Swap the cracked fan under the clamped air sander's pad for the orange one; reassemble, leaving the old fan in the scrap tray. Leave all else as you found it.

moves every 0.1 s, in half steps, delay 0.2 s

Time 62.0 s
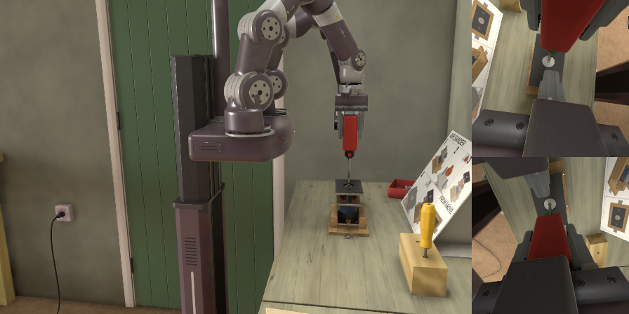C514 R585564570500600500598500478046e542458546 L588576584486576436402500522000e569468620

hold
R498516499
hold
hold
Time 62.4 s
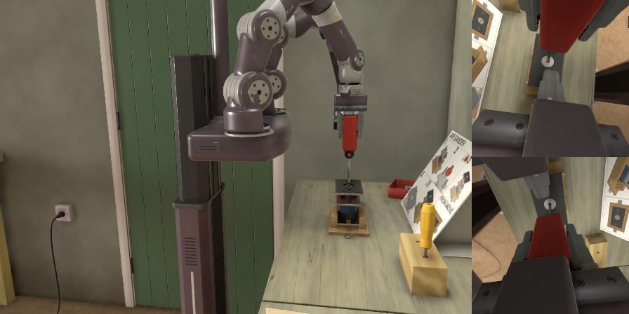C514 R585564570500600499598499478046e542458547 L587576584486576436402500522000e570469620

hold
hold
R497516498
hold
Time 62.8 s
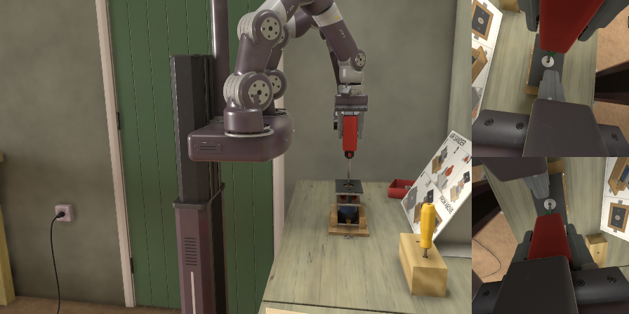C514 R585564570500600499598500478046e542459547 L587576584486576436402500522000e569469621

hold
hold
hold
hold
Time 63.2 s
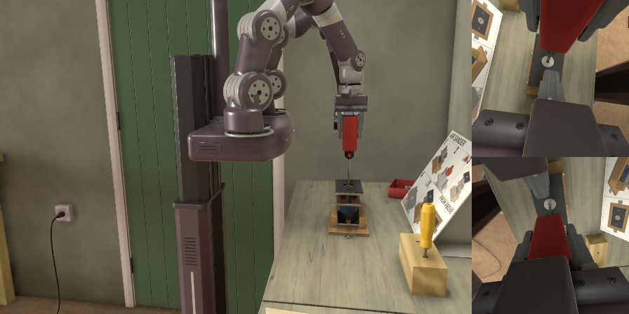C514 R585565570500600499598500478046e542459547 L587576584486576436402500522000e569469620

hold
hold
R497514498
hold
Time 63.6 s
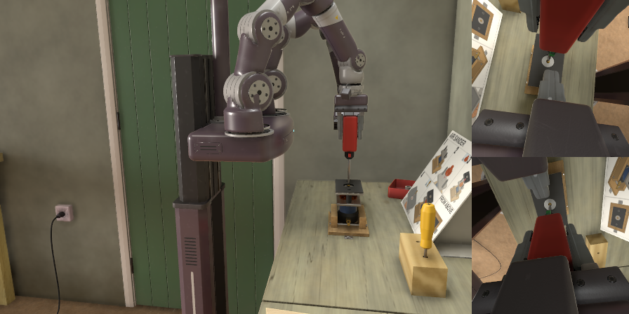C514 R585565570500600499598500478046e542459547 L587576584486576436402500522000e569469620

R497514498
hold
hold
R497514498
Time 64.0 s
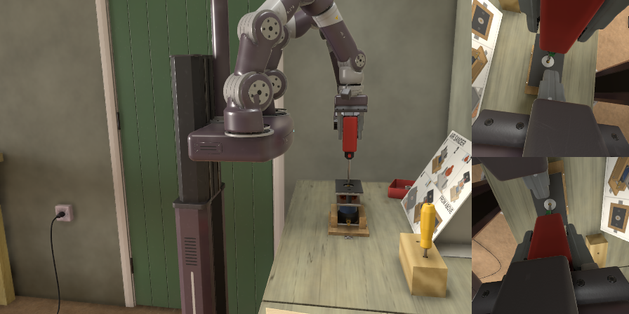C514 R585565570500600499598499478046e542459547 L587576584486576436402500522000e569468620

hold
hold
hold
hold
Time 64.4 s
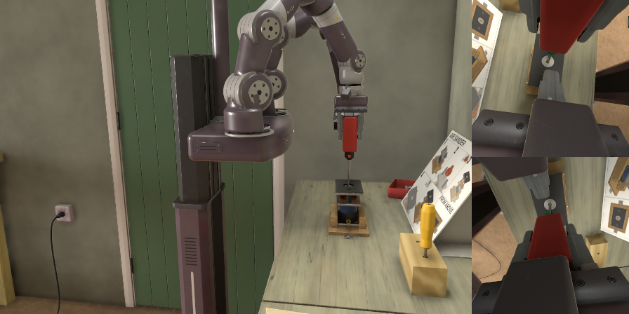C514 R585565570500600499598499478046e542459547 L587576584486576436402500522000e569468620

hold
hold
hold
hold
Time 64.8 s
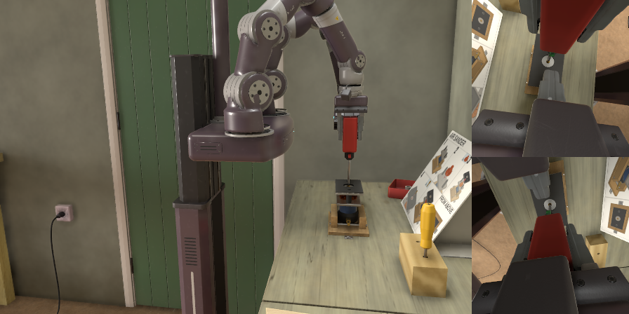C514 R585565570500600500598500479046e542459547 L587576584486576436402500522000e569468620

hold
hold
hold
hold
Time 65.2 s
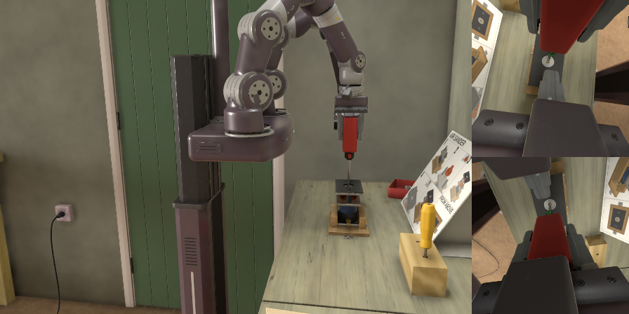C514 R585565570500600500598500481046e542459547 L587576584486576436402500522000e569468620

hold
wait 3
R498504499 L503496510500500500540
R498498499 L504492521500500500540
R498494499500498500500 L507488536500500500540
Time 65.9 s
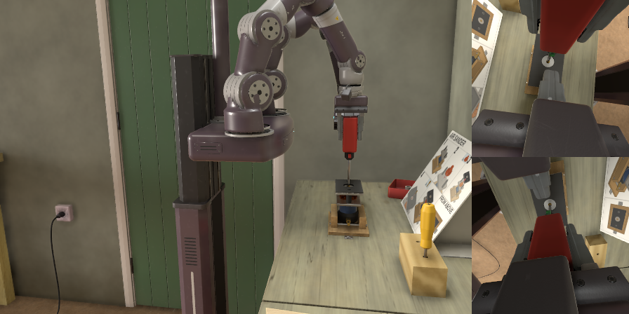C514 R585565570500600500598499480046e542459547 L587576585486576436402500522000e569468621

R498488499500492500500 L509486547500500500540
R497478498 L509484553500500500540
R498470496 L508484552500500500526
R502472481500508500500 L506486541
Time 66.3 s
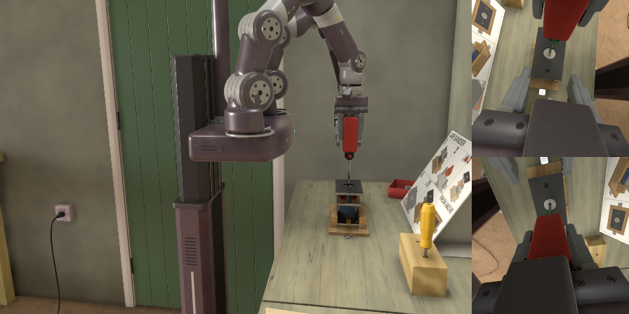C514 R585564570500600500599500483046e541458546 L590574593486575436402500522080e569467627

R509476462500520500500 L505490526
R516486444500528500500 L501496511
R520496432498532499500 L499498502
R521502428498534499500
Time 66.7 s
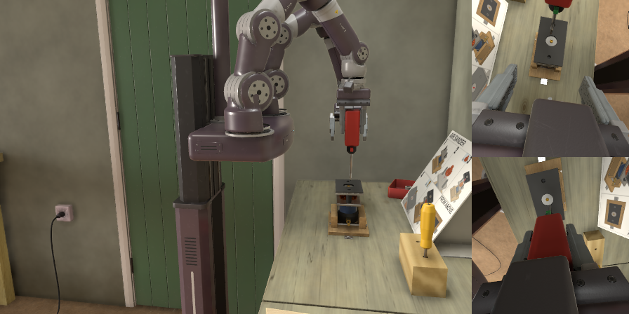C514 R587559565500600500596500474046e540456542 L591571602486575436402500522094e568467630

R521502428498536499500
R521500428500536500500
R521500428500536500500
R520502429498536499500
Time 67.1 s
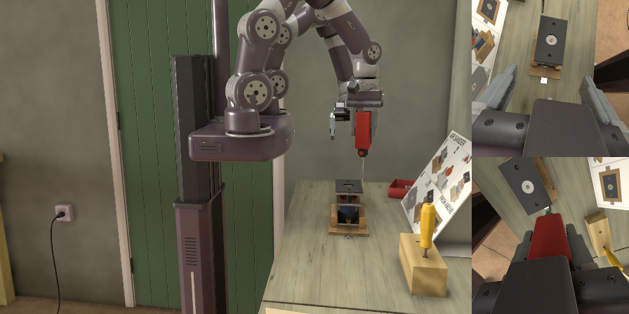C514 R592560549500600500586500450046e542456535 L592571602486575436402500522094e568466630

R521502428498536499500
R521502428498536499500
R522500429498536499500
R522502429498534499500
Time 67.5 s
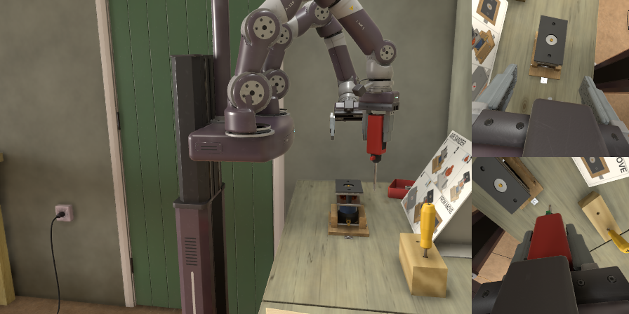C514 R597561534500600500570500429046e545457529 L591571602486575436402500522094e568466630

R522502429498536499500
R522502429498536499500
R522500429498536499500
R522500429500536500500
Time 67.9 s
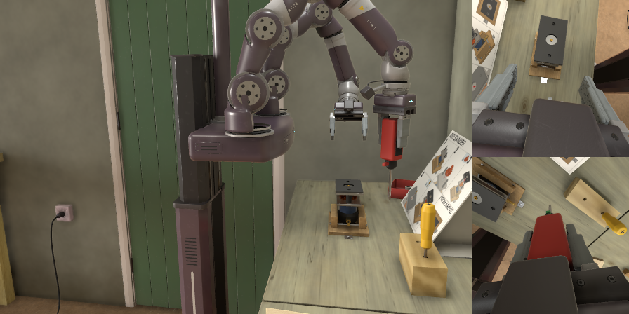C514 R602562518500600500549500413046e549460523 L591571602486575436402500522094e568466630

R521502430500536497500
R518510438498534499500
R516518447498534499500
R512524461498536499500
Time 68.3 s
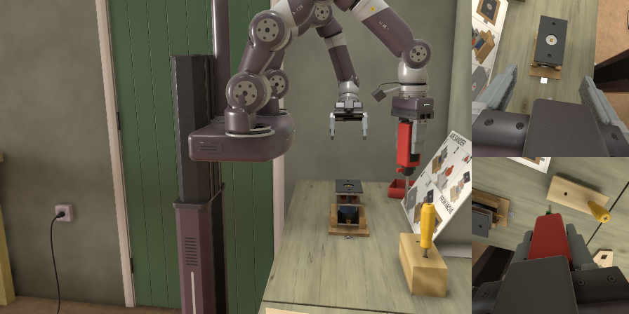C514 R607563503501600500524500403046e553463515 L592571601486575436402500522094e568466630

R508530473498536499500
R502536484500534500500
R500540490500534500500
R498534496500528500500
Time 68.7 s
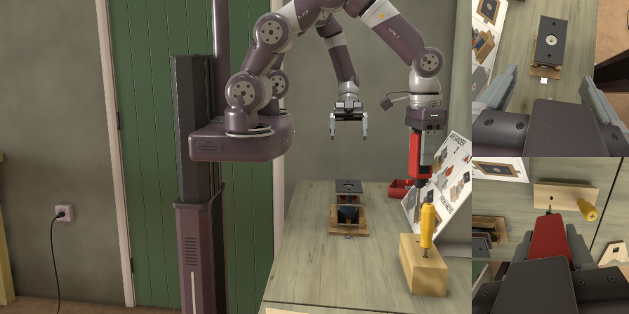C514 R609569495501600499498499400046e558468511 L591571601486575436402500522094e568466630

R498524499498520499500
R497512500498512499500
hold
R496496502
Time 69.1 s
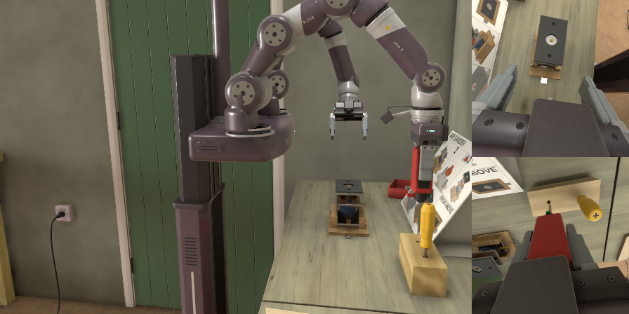C514 R610576494500600499480499402046e561472510 L591571601486575436402500522094e568466630

hold
R497498500
R499502502503498500500
R500508503
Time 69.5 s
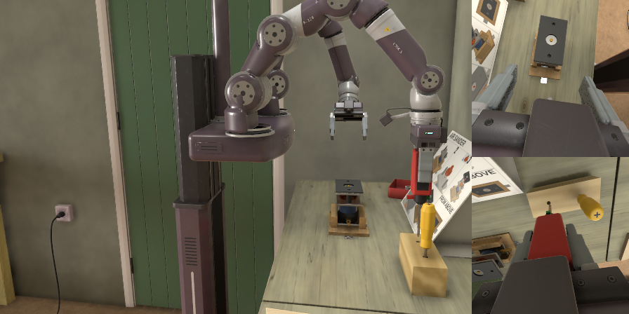C514 R609577495501600499479499402046e561472510 L591571601486575436402500522094e568466630

R499512502
R499516502
R499520502
R497524500
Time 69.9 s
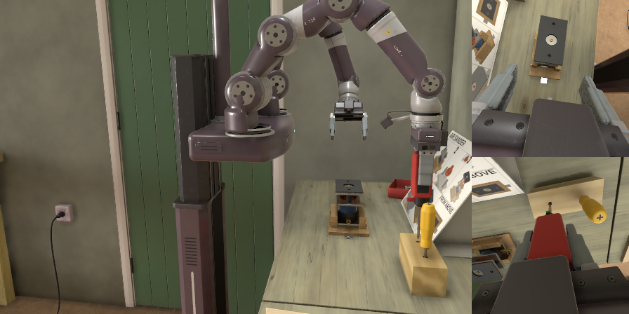C514 R610579495501600500480500402046e562474510 L591571601486575436402500522094e568466630

R497538500
R497550500
R499548502
R497538500
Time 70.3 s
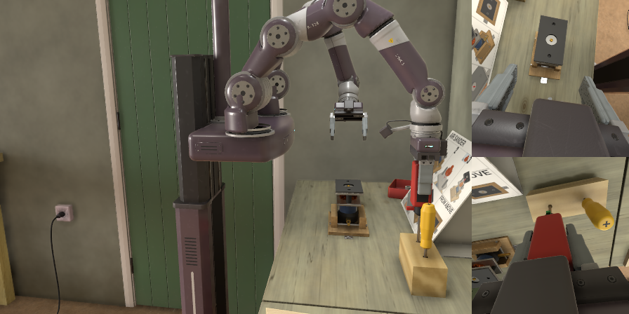C514 R610587495501600500480500402046e566479509 L591571601486575436402500522094e568466630

R497526500
R497514500
R497504500
hold
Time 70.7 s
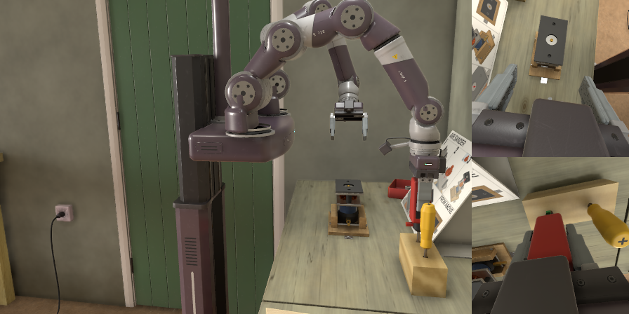C514 R610596495501600500480500402046e569484508 L591571601486575436402500522094e568466630

hold
R497498500500500500524
hold
hold
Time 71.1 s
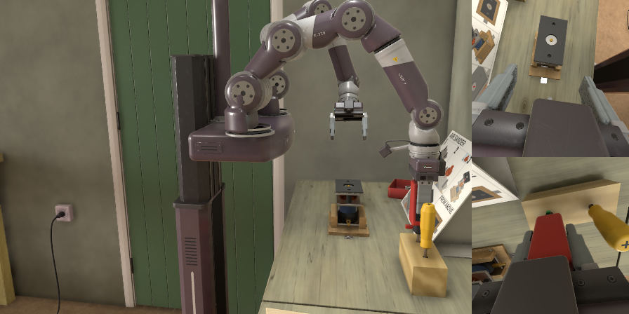C514 R610596495501600500480500402047e569484508 L591571601486575436402500522094e568466630

hold
hold
hold
hold
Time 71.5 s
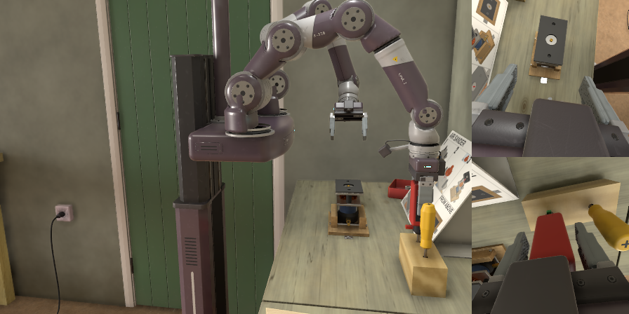C514 R610596495501600500480500402070e569484508 L591571601486575436402500522094e568466630

R499484502
R500466500
R498440499
R496418499
R496406499
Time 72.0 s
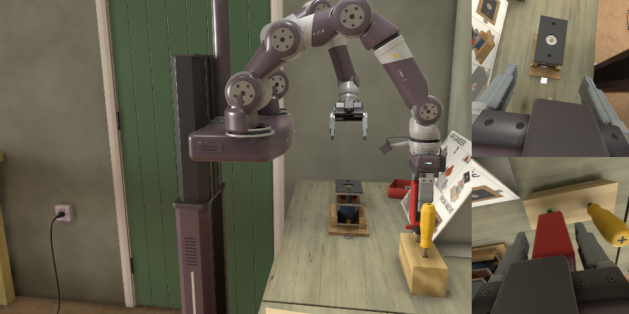C514 R610591495501600500480500402070e566479509 L591571601486575436402500522094e568466630

R497406500500500500524
R498430499
R500456500
R500478500
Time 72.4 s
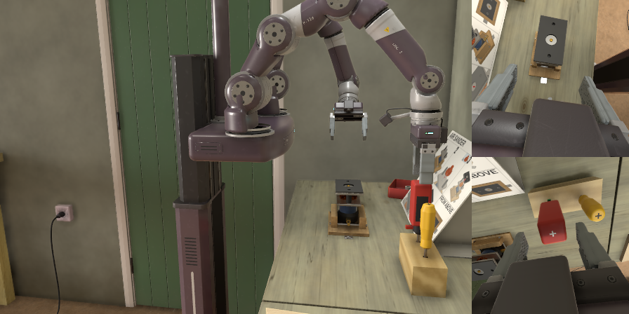C514 R610572495502600500480500402094e558469511 L591571602486575436402500522094e568466630

hold
hold
hold
hold
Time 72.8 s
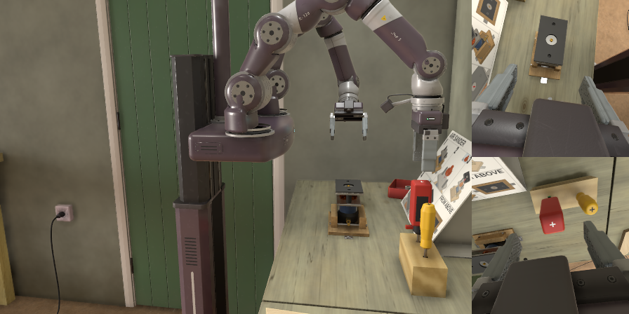C514 R610568495501600500480500402094e557468511 L592571601486575436402500522094e568466630

hold
hold
hold
hold
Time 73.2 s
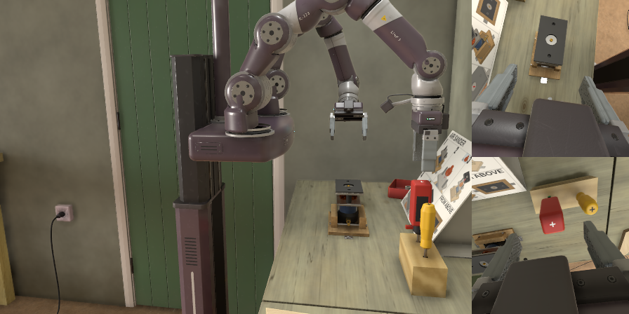C514 R610569495501600500480500402094e558468511 L591571601486575436402500522094e568466630

hold
hold
hold
hold
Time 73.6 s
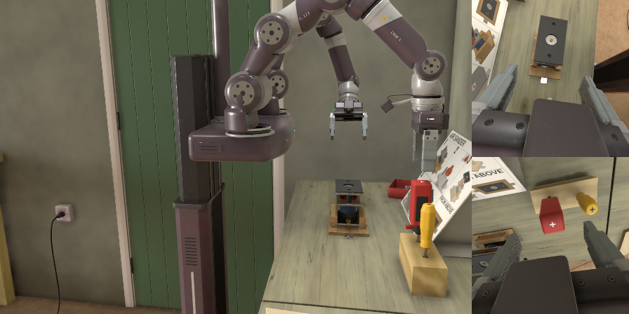C514 R610569495501600500480500402094e558468511 L591571601486575436402500522094e568466630

done
